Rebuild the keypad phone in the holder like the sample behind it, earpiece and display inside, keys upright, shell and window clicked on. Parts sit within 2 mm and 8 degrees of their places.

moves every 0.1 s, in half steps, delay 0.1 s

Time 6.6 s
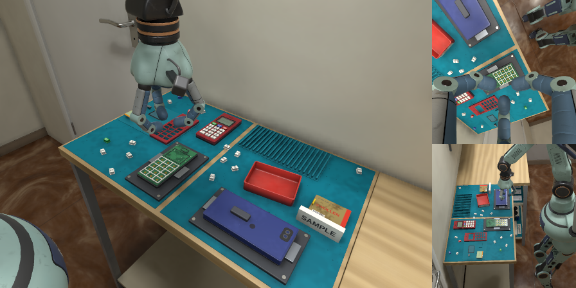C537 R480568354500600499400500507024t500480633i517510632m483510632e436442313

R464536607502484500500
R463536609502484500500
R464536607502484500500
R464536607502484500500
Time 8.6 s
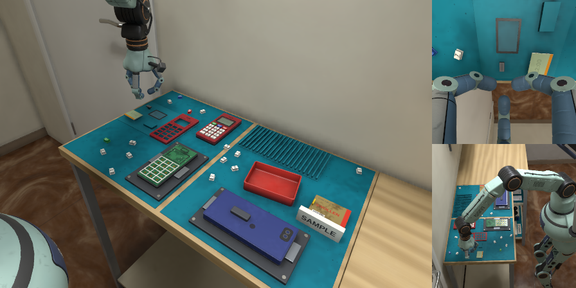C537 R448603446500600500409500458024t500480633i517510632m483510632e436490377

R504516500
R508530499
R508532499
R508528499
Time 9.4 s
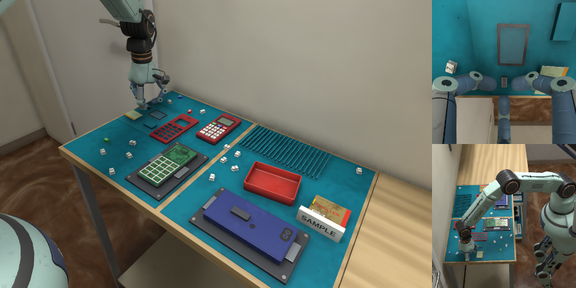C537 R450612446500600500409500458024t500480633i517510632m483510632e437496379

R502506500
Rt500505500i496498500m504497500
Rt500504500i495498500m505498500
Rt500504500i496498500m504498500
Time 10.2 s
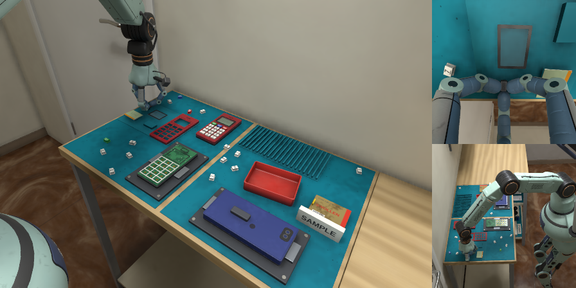C537 R450614446500600500409500458008t500487632i510506632m490506632e437497380

R500490500
R500480498
R505468490i498498499
R512462481
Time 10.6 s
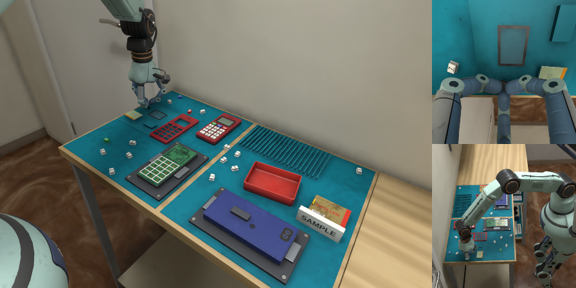C537 R450610446500600500409500458006t500488632i509506631m491505631e437496379

R526462458i499499500
R541470434
R552482415
R557494405
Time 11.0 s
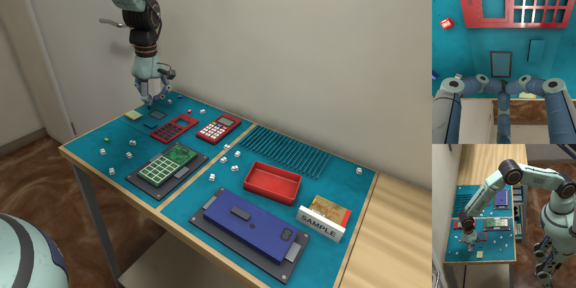C537 R457603435500600500409500458006t500488632i509506631m491505631e440485373

R560500401
R560500401
R560498401
R560500401
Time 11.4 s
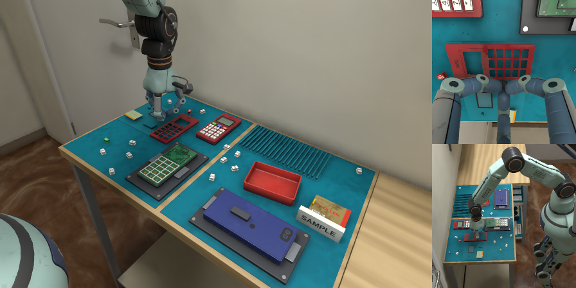C537 R470603413499600501409500458006t500488632i509506631m491505631e448475363

R557502405
R555504411498502498500
R545512428
R531524449
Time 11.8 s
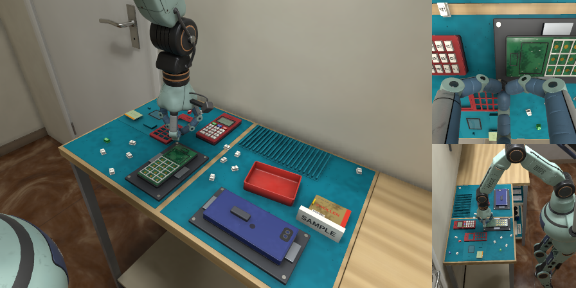C537 R482604393500600501409500459006t500488632i509506631m491505631e455469353

R515526473t500503498i500499501
R505522490
R502512498m501500500
R500504500
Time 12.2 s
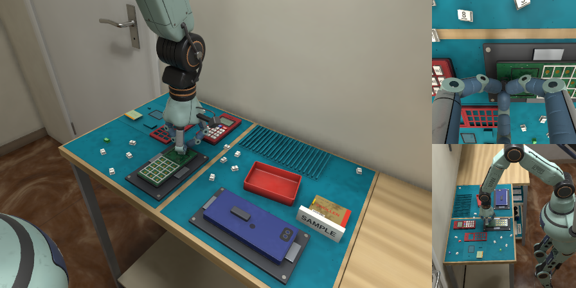C537 R485609387500600500409500459006t500488632i509506632m492505631e459471352

Rt500502498
hold
R500500500500498500500
R500502500500488500500
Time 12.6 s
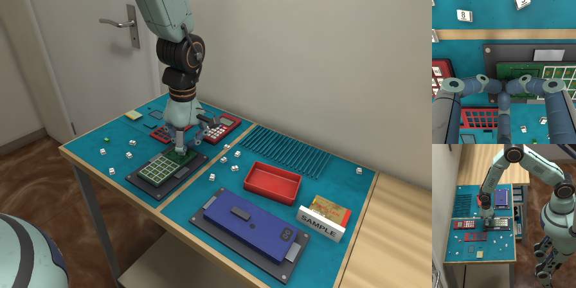C537 R485609387500600500409500459006t500488632i509506632m492505631e460471353

R498502500500478500500
R498502500500482500500
R498502500500490500500
R500502500500494500500
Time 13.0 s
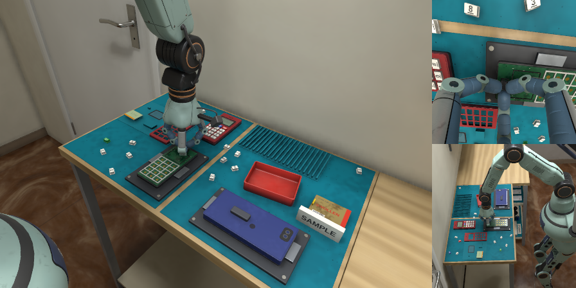C537 R485609387500600500415500448006t500488632i509506632m492505631e460471353

R500502500500496500500
R500502500500498500500
R500502500500498500500
Rt500501500i500499500
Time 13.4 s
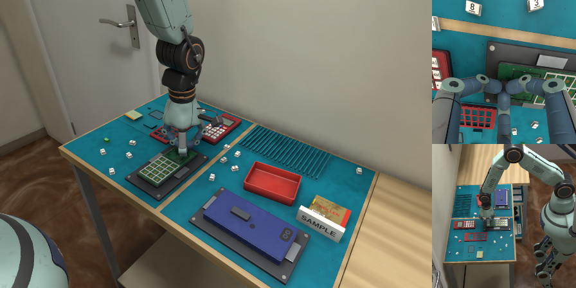C537 R485610387500600500416500446006t500488632i509506632m492505631e460472353

Rt500499500i501501500m499501500
Rt500496500i503502500m497502500
hold
Ri503501500m497502500
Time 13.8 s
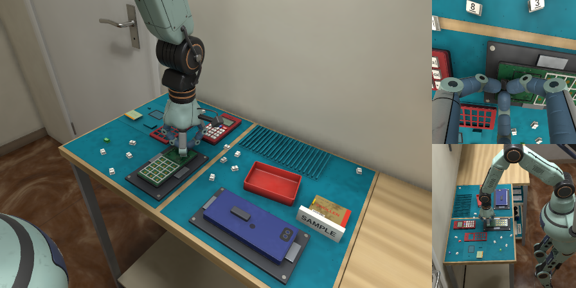C537 R485610387500600500416500445010t500486632i511507632m490506631e460472353

Rt500495500i505503500m494503501
R500496500i505502500m494503501
R500492500
R500492500
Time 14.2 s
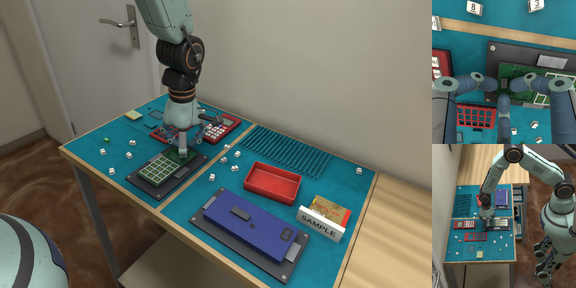C537 R485609387500600500416500445021t500481633i516509632m485509632e460472353

hold
hold
hold
R500494500
R500488500500502500500
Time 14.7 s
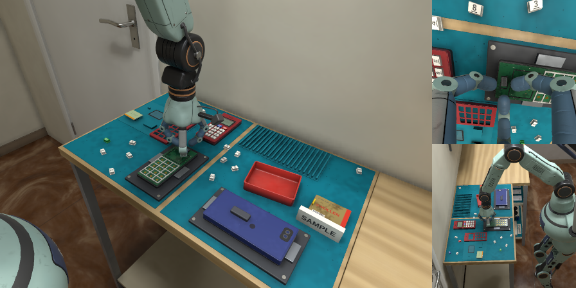C537 R485608387500600500416500445023t500480632i517510632m483510632e459471353

R500486500500508500500
R500490500502518502500
R500494500502538504500
R502498498501558506500
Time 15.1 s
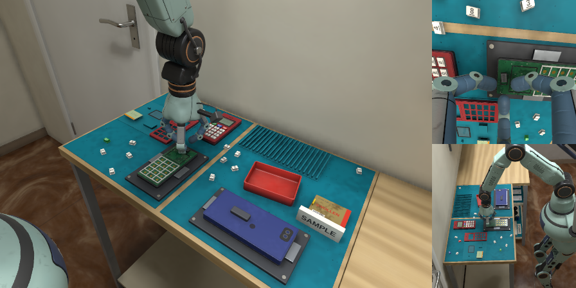C537 R485606387499600501411500455023t500480632i517510632m483510632e459469351

R504500498501574506500
R504500498501582508500
R502500498501584510500
R502502498499582510500
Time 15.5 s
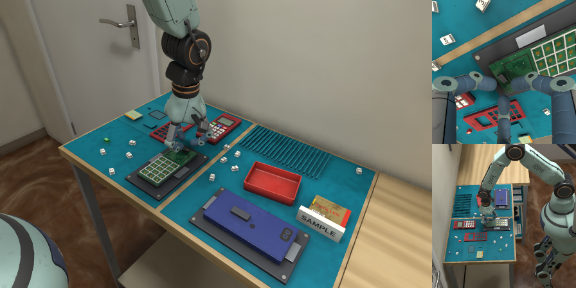C537 R485606387495600504401495510023t500480632i517510632m483510632e460469350

R502504498499570508500
R502508498499554506500
R502510500500532504500
R500512500500514502500
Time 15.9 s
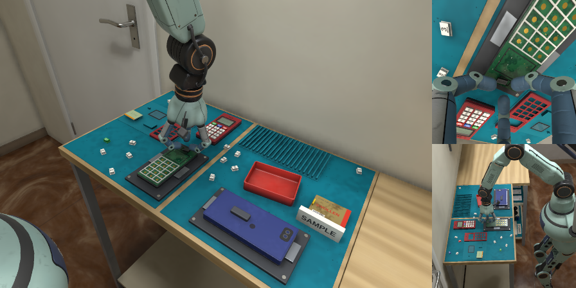C537 R486607387492599506417490555023t500480632i517510632m483510632e462470349

R500508500
hold
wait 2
R500504500
R500508500
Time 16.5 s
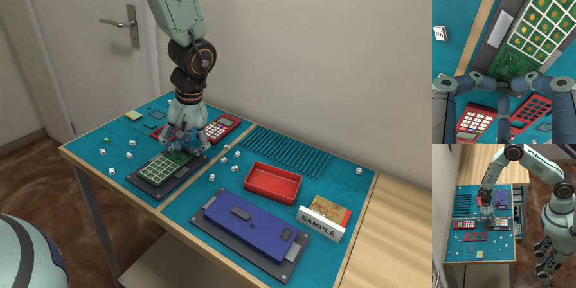C537 R486608387492599506419489557023t500480632i517510632m483510632e463471350

R500508500
R500504502
R496502504
R493500505
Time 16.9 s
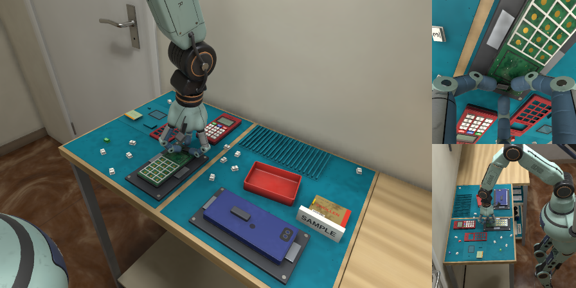C537 R486610387491599506419489557023t500480632i517510632m483510632e463472351

R493500505
R494500503
R496500502
R498500502
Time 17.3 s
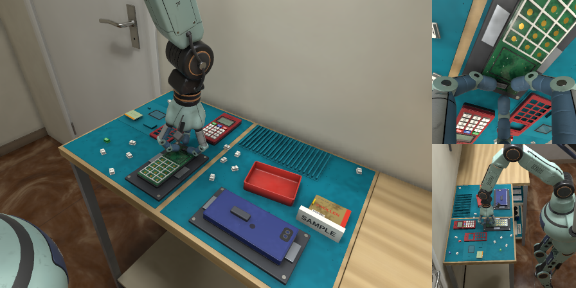C537 R484610388492599506419489557023t500480632i517510632m483510632e463472351

R498500502
hold
R502494498
R502490498
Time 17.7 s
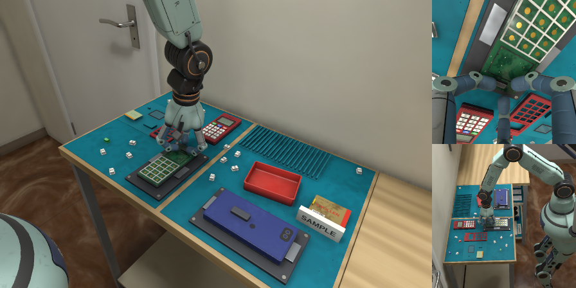C537 R484610388492599506419489557024t500479633i517510632m483510632e462472352

R502492498
hold
hold
hold
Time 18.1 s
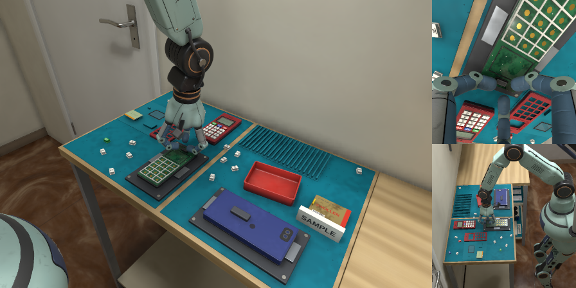C537 R484608388492599506419489557023t500480633i517510632m483510632e462471351

R500492500
R498482502t500495500i505503500m494503500
R491476509498500500500t500488500i511506500m489506500
R478476520
R458484544498502498500
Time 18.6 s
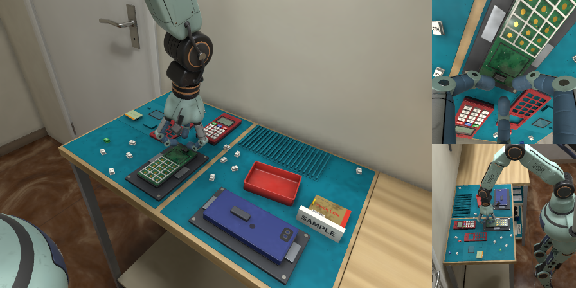C537 R483605389492599506419490557032t500475633i521512632m479512632e460469350

R438494564498502496500
R422500579496502496500
R413500588496502498500
R411500590496504498500
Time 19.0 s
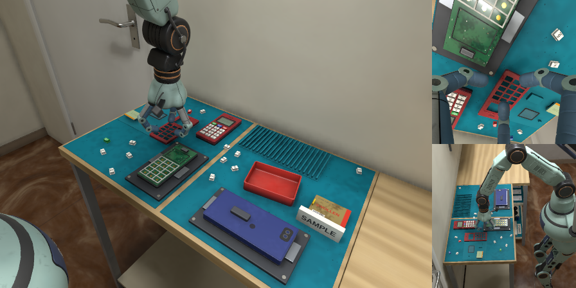C537 R471603401495600504419493559048t500468633i528516632m473515632e451469356

R411500590496504496500
R413502586498504496500
R418504581498502498500
R436514564498502498500
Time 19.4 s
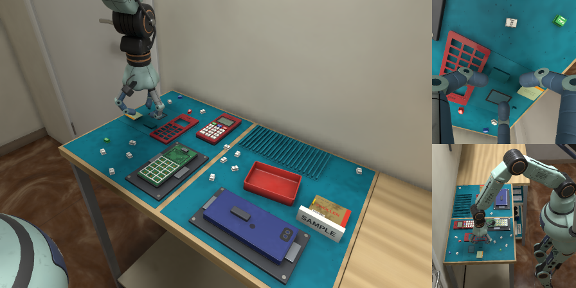C537 R452603421498600501421498561048t500468633i528516632m472516632e439475366

R455524546
R476526524
R491522507500500500500
R500512502
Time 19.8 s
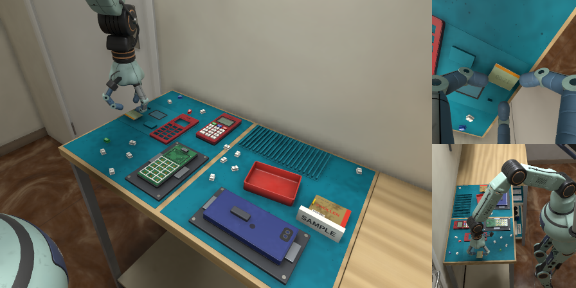C537 R441607432500600499422500562048t500468633i528516632m472516632e433482373

hold
hold
hold
R502508498
R504516498
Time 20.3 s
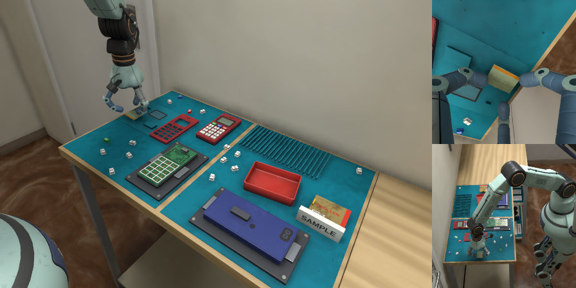C537 R441609432500600499422500562048t500468633i528516632m472516632e433483373

R504518498
R504516498
R502512498
R502508498
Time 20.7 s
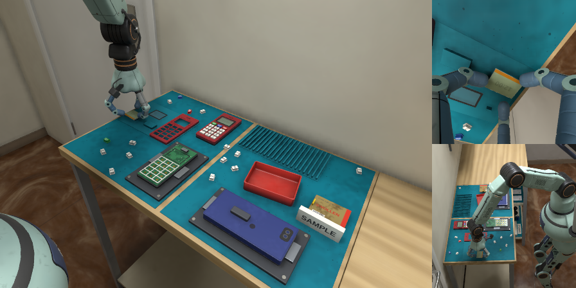C537 R442612432500600500422500562048t500468633i528516632m472516632e434485375

R500504500
R500502500
Rt500505500i496498500m504498500
hold
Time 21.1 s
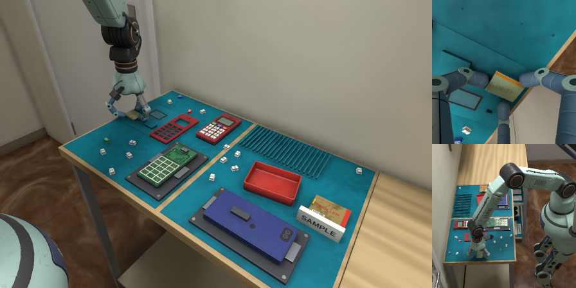C537 R442613432500600500422500562048t500468633i528516632m472516632e434486375

Ri496498500
hold
Rt500503499i497499499m503499499
Rt500504498i496498498m504498498
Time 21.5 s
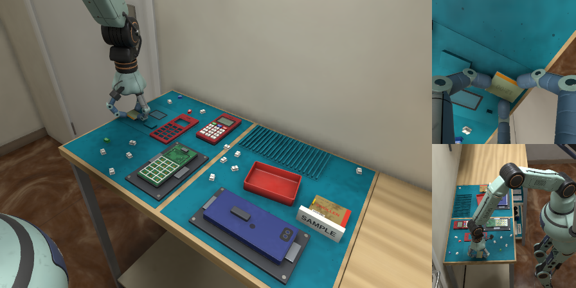C537 R442613432500600500422500562040t500472633i524514632m476514632e434486375

Rt500503499
R500492500
R500480498
R505468492
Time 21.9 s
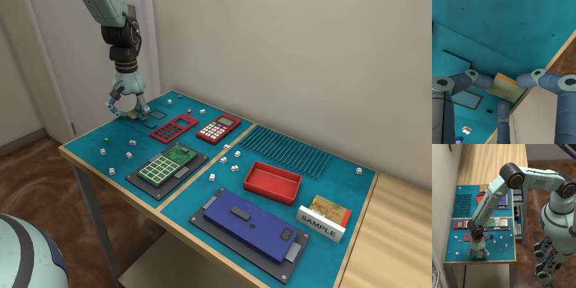C537 R442613432500600500422500562038t500475632i524513632m476513632e434486375

R514462483
R530462465500498500500i495499498m505499498
R546468442
R559482427500498500500
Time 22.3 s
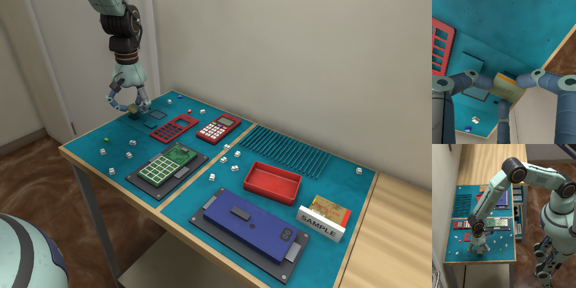C537 R446605427500600500421500561037t500475632i524513632m476513632e436479370

R564494420
R566498416500498500500
R566500416500496498500m505500498
R566500416
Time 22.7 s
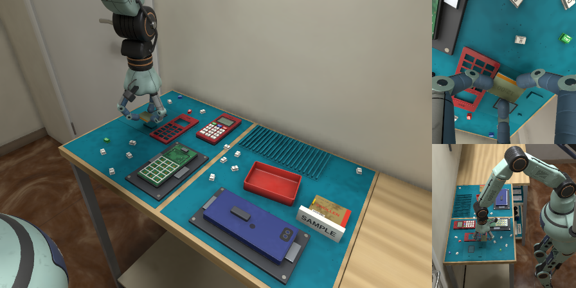C537 R459603410499600501420499560037t500475632i524513632m476513632e443471361

R566500416498498500500
R564500418498498500500t500501499i496499498m504498498
R562504422
R548514436498498498500
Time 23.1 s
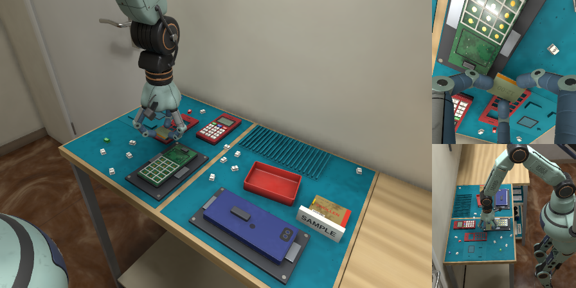C537 R473603392499600501419499559037t500475632i524513632m476513632e452466352

R534524455
R518526478t500501500
R507522493
R500514498
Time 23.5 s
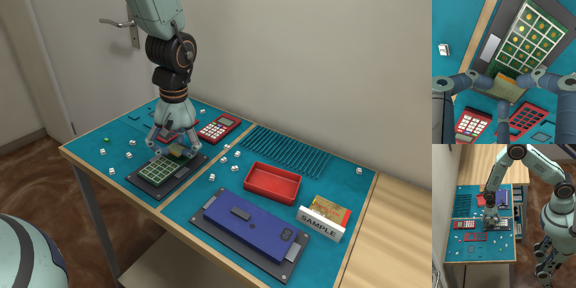C537 R481607381500600500418500558037t500475631i524513632m476513632e458467350

hold
hold
hold
R500500500
R502502498500498500500
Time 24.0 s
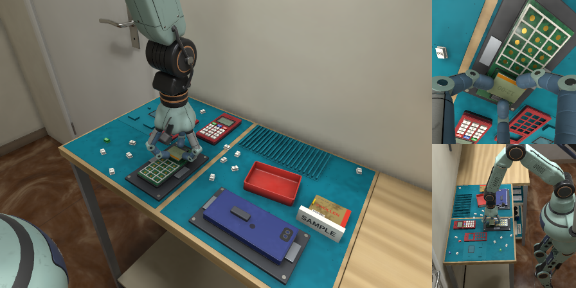C537 R481609381500600500418500558037t500476632i524513632m476513632e458469351

R502504498
R502504498
Rm504499499
hold
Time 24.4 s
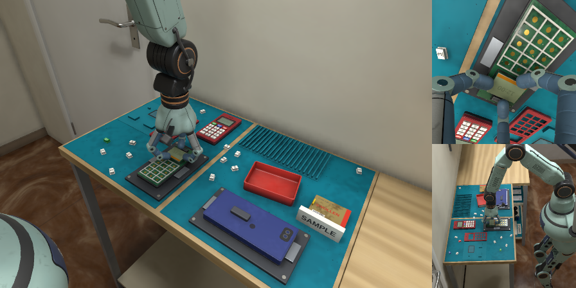C537 R482609381500600500418500557037t500476632i524513632m476513632e459469351

hold
Ri497499499m503499499
Ri499500500m501500500
Rt500499500i501501500m499501500
Rt500496500i503502500m497502500
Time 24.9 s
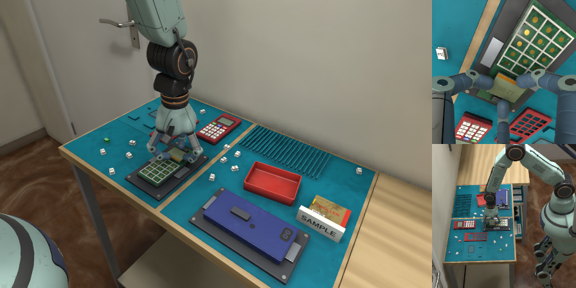C537 R482609381500600500418500557037t500476632i524513632m476513632e459469351

Rt500495500i504502501m496502501
Rt500495500i503502500m497502500
Rt500496501
Rm500501500
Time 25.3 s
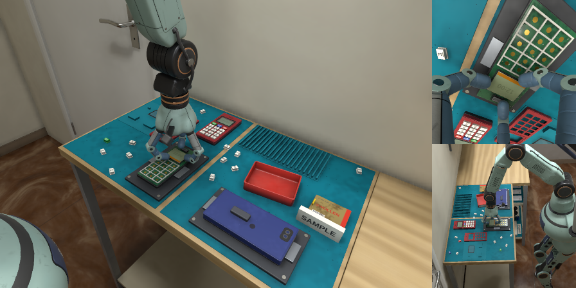C537 R482609381500600500418500557045t500471632i527515633m473514633e459469351

Rm500501500
R500496500
R500492500
R500494498
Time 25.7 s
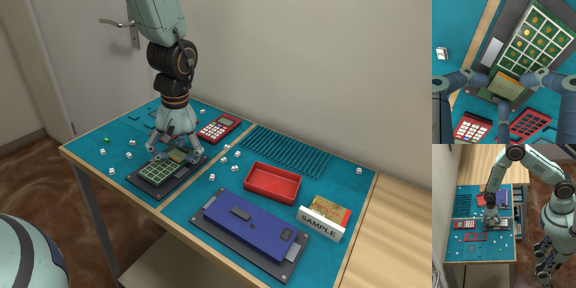C537 R482609381500600500418500557047t500469633i528516632m472516633e459469351

hold
hold
hold
R500490500
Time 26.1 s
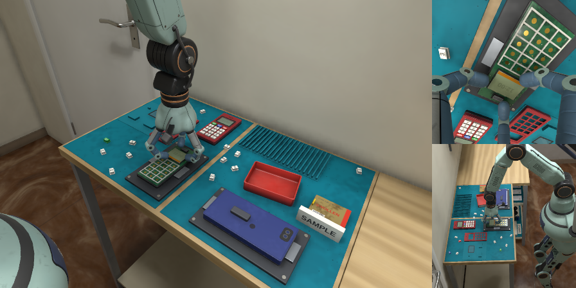C537 R482608380500600500418500557047t500469633i528516632m472516633e459468350

R498480502t500505500i495497500m505497500
R489476505500496500500t500511500i489494500m510494500
R475476512500492500500
R450484521500484500500t500505500i496498500m505498500
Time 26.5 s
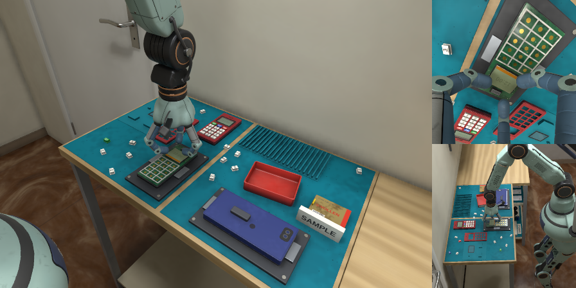C537 R480604381500600500417500555034t500475633i522512632m478512633e457466349

R423494531500476502500t500503500i497499500m503499500
R404498539500470502500t500500499i498499499m503499498
R395500544500466500500t500501500i498499500m501499500
R393500544500466500500t500500499i498499499m503498499
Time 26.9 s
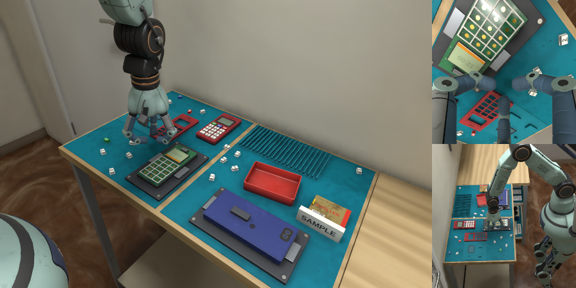C537 R463603388500600500408500538025t500479632i518510632m483510632e448464351

R395502544500466502500t500499501i500500501m499500501
R395504544502466502500t500501500
R404510539502470502500m499501501
R425522529500476502500t500501500
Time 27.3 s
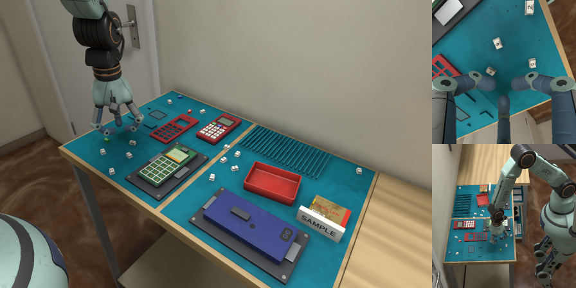C537 R440603398500600500401500514024t500479632i517510633m483510633e435464357

R450532519500484502500
R475530512500492502500
R492522503
R500512500502498500500
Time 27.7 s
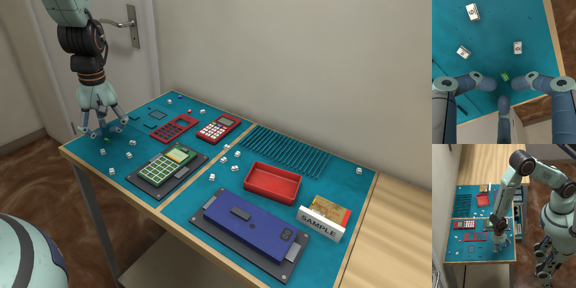C537 R430609402500600499400500503024t500480632i517510633m483510633e429469363

hold
hold
R500500500
R500502500
R500508500500502500500
